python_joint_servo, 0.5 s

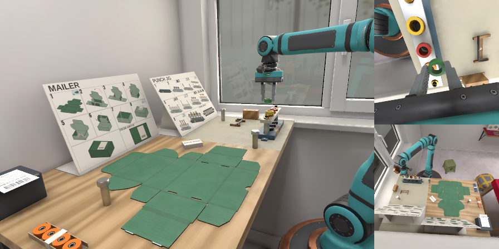R joints 32 -21 111 1 90 61, 387 -198 143, 1 1 -100, 100 -5 1, 32. Camera 228 881 331, 46 -85 -27, -89 -46 -7
arm.servo_j([0.553, -0.362, 1.933, 0.014, 1.568, 1.064])
arm.gripper.move(0.032)

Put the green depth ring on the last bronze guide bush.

arm.servo_j([0.628, -0.377, 1.990, 0.001, 1.528, 0.988])
arm.gripper.move(0.000)
